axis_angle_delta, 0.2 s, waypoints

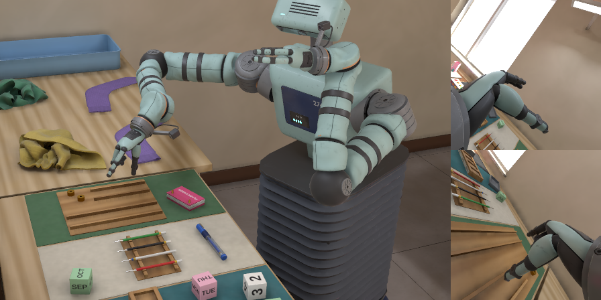R 613 -235 85, 34 3 -94, 93 15 34, 57, tips 13 -8 104, 13 87 105, 5 37 63. L 458 76 449, 52 -85 -1, -84 -51 -20, 81, tips 13 10 103, 18 -89 104, 3 -89 105. Base. Camera 1491 948 868, -66 -61 -44, -70 72 4

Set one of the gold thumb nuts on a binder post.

right position: 1.0 -0.9 -0.4; rotation: -0.22 0.84 0.49 2.5; gripper: 3.7; thumb: 0.0 1.4 0.1; index: 0.0 -1.2 0.1; middle: 0.0 0.0 0.0
left position: 0.0 0.0 0.0
base: 0.0 0.0 0.0
